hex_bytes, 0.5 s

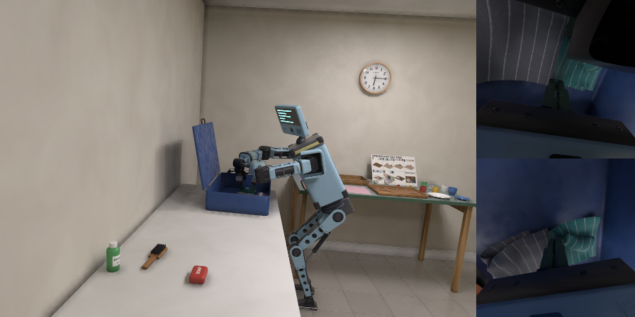R 61 622 2485, 14 96 24, 11 -26 96, 2. L 154 623 2467, -6 96 26, 11 -25 96, 5. Base. Camera 662, 1 16 99, 100 -6 0

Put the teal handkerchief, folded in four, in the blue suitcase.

8078BA857800800800F547F18B3850800800800F0F800800800
